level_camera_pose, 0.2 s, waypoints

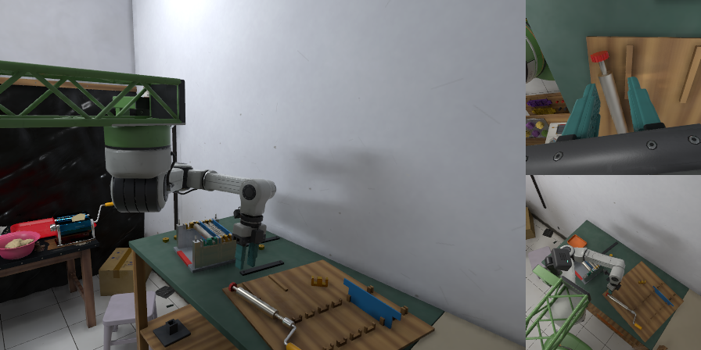R -36 466 888, -10 99 -10, 74 14 66, 35. Base. Camera 569, 1 21 98, 100 -4 0
R491617472490599490574514566035 B500500500

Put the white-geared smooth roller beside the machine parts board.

R484612482491599491574513566035
